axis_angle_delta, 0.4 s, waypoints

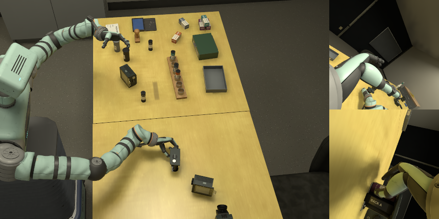R 735 -86 765, 49 -67 -55, 81 58 2, 19, tips 13 17 105, 13 61 106, 6 36 62. L 512 233 1161, 4 -99 16, -100 -3 3, 81, tips 13 10 103, 18 -89 104, 3 -89 105. Camera 565 -933 2258, 8 59 -80, 99 -11 2

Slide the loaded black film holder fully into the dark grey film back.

right position: -3.0 2.6 1.9; rotation: -0.38 -0.66 0.64 0.1; gripper: 1.8; thumb: 0.0 0.0 0.0; middle: 0.0 0.0 0.0
left position: 4.0 -3.5 -3.1; rotation: 0.99 -0.14 -0.03 22.6
